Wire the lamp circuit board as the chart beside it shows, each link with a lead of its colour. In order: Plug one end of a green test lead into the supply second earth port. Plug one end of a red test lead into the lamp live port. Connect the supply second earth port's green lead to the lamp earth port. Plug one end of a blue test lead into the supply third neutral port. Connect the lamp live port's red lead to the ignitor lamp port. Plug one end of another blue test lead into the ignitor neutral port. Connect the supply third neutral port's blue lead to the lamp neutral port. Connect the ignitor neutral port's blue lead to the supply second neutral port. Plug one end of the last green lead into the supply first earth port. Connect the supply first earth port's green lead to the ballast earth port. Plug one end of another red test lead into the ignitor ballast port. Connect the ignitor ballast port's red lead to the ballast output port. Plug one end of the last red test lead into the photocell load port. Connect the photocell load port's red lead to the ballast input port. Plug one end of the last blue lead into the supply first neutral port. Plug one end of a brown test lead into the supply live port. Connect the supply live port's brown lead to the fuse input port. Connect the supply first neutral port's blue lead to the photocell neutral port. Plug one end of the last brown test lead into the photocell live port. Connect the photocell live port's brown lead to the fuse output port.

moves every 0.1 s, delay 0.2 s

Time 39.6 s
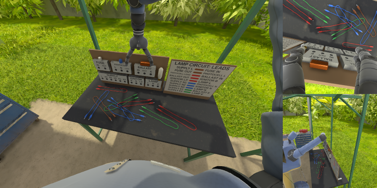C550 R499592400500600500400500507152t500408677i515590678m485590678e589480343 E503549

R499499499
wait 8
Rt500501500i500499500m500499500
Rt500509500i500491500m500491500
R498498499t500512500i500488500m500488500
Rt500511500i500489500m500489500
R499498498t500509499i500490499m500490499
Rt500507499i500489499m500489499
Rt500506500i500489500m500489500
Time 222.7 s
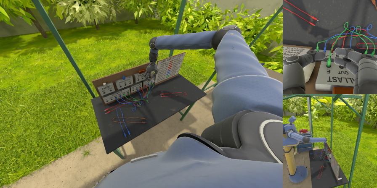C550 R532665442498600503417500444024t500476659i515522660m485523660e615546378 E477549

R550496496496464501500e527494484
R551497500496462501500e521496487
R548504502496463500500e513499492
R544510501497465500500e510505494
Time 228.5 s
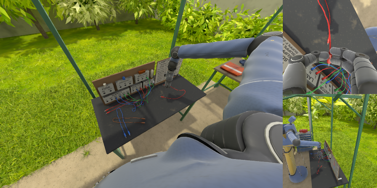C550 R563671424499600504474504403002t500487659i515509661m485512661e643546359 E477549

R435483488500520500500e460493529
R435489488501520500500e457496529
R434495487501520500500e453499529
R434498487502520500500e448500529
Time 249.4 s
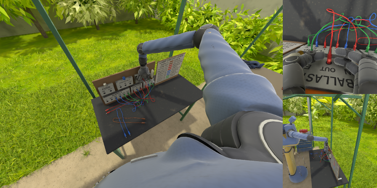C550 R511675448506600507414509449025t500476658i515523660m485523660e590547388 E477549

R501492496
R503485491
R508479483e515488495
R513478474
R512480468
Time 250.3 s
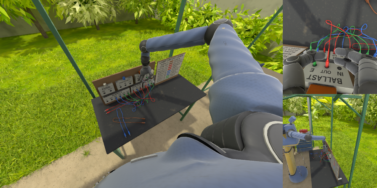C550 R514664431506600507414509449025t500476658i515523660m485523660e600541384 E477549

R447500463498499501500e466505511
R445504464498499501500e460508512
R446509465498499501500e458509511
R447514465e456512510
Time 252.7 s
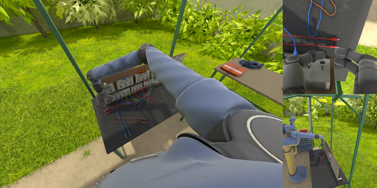C550 R414701388500600500417500444024t500476658i515523660m485523660e512570386 E477549

hold
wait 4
R500499498
hold
hold
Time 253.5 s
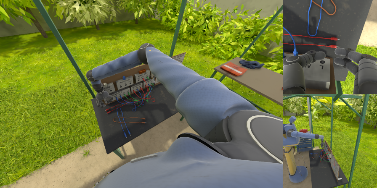C550 R414701388500600500417500444024t500476658i515523660m485523660e512570386 E477549

R500499499
hold
R500500499
R499506499
R499515500501500501500
R498527501502500501500
R497536502503499502500
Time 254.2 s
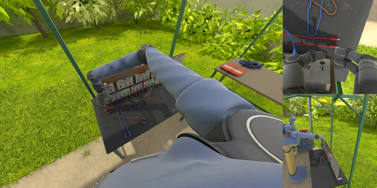C550 R414704388500600500417500444024t500476658i515523660m485523660e512572386 E477549

R496539501e492525492
R497534502502500502500e493521493
R498527501
R500521499502500501500
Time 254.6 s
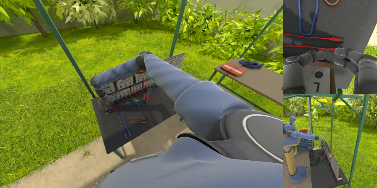C550 R413720389498600503418500443024t500476658i515523660m485523660e509582383 E477549

R501516497
R502512495
R507506488
R512501480
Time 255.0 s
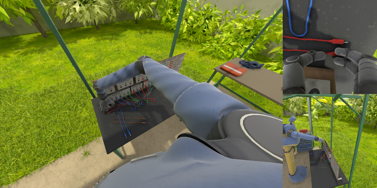C550 R413728389497600504417500444024t500476658i515523660m485523660e509587382 E477549

R516499476
R517499476e513501504
R513498480e509499503
R508494485
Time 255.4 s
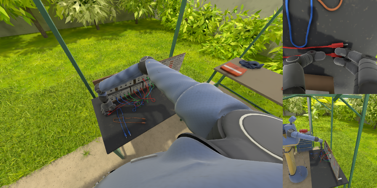C550 R419728381497600505418500443024t500476658i515523660m485523660e514587384 E477549

R503488493499499500500
R500482498499495500500
R498484500499487500500
R497490499499477500500
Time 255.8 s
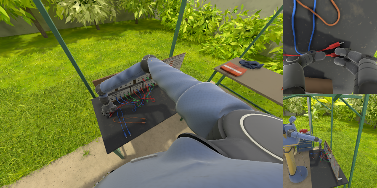C550 R421724377496600504419499441024t500476658i515523660m485523660e517585385 E477549

R497495497498468500500e492485501
R496496497498462500500e488483500
R496496498498459500500e485483499
R496497497497459500500e484483498
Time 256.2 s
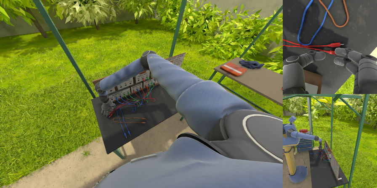C550 R420722377495600500451498413024t500476658i515523660m485523660e514578386 E477549

R496496498497458499500
R496496497498459499500
R495495498498458499500
R495496497498459498500
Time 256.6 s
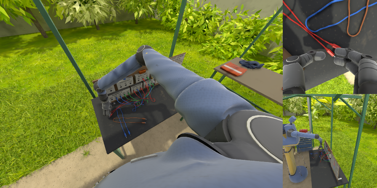C550 R418721376498600494508494401024t500476658i515523660m485523660e507570385 E477549

R495496498499462498500e473489490
R496497497500465498500e478496491
R497497498500471498500e484499492
R498498498500478498500e489504494
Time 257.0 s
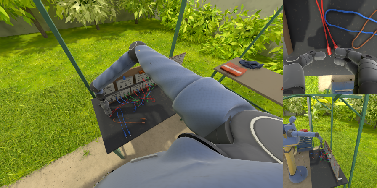C550 R417720375505600492559491420024t500476658i515523660m485523660e497564381 E477549

R498498497500486499500e496508497
R499499497500493500500
R500498499500497500500
hold
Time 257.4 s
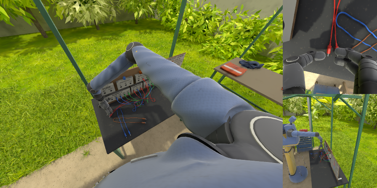C550 R417719375508599493576490436024t500476658i515523660m485523660e495565380 E477549

hold
hold
hold
R501502500500502500500
R503507501500505500500
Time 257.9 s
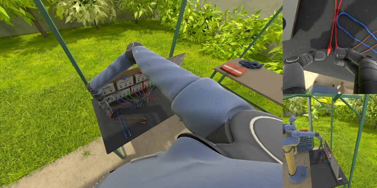C550 R417719375508599493576490436024t500476658i515523660m485523660e495565380 E477549

R506511503500508500500
R507514503500509500500
R505514503500508500500
R502512502501505500500
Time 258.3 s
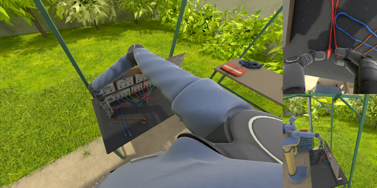C550 R419724376507599492570489429024t500476658i515523660m485523660e498570381 E477549

R500510501
R499509500
R499506500
hold
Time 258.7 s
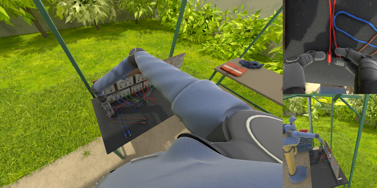C550 R419728377507599492567490426023t500476658i515522659m485521658e497574381 E477549

R500504499500500500500m500502502
Ri500502503m500502503
Rm500503503
Ri500502504
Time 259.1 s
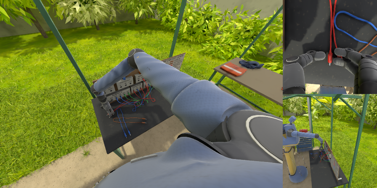C550 R419728378508599491566488426023t500476659i515522658m485521659e497574380 E477549

R501504498m500503503
R501503498t500505500i500497502m500497502
R500500497i500496501m500496500
R500499498t500505500i500496501m500495500
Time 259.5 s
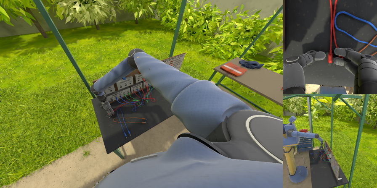C550 R419728378508599491566488426022t500477658i515520659m485522660e497574380 E477549

R500498498t500503500i500496501m500495500
Rt500503500i500496501m500495500
Rt500503500i500496500m500495500
Rt500504500i500495500m500495500
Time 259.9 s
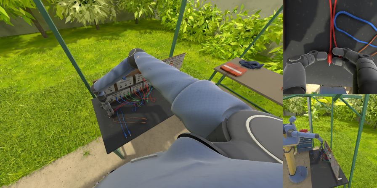C550 R419728377507599492566489426011t500482659i515515660m485516660e497574380 E477549

Rt500504500i500495500m500495500
Rt500504500i500495500m500495500
Rt500501499i500499500m500498499
Rt500509494i500494496m500492495
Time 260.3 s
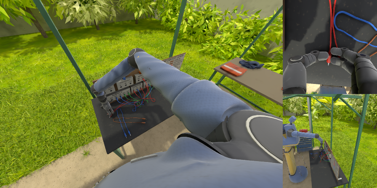C550 R419728377507599492567489426003t500485660i515510660m485512661e498574380 E477549

R500498499501500500500t500516488i500488492m500486491
R500493499502500502500t500520485i500484489m500483488
R500486498504500503500
R502477497505500505500t500521485i500483489m500481488
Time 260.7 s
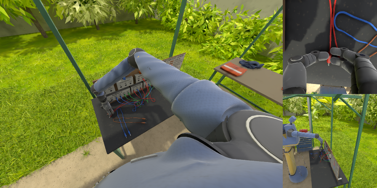C550 R419727377506600493567491426002t500486659i515510660m485512661e499573381 E477549

R503468493505500505500
R507459491503501503500
R510454490501504501500
R518456498500510500500
